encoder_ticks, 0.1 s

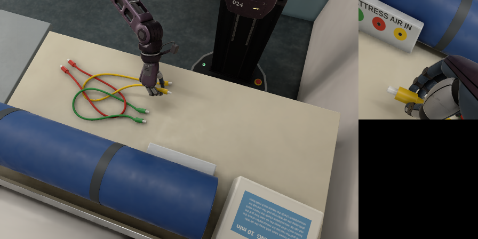R joints 101 69 -114 128 -128 51 -96, 456 -186 99, -1 29 -96, 100 -8 -3, 11, tips 13 28 104, 20 52 105, 5 51 105, -8 35 48, -18 35 43. Torso joints 649. Base. Camera 760 49 898, -27 -16 -95, -37 93 -5
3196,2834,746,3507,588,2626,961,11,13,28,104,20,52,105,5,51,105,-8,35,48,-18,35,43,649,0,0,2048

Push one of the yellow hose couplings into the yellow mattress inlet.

3179,2745,790,3478,606,2760,1155,0,15,49,96,19,41,102,5,41,101,-8,36,47,-18,35,42,653,0,0,2048
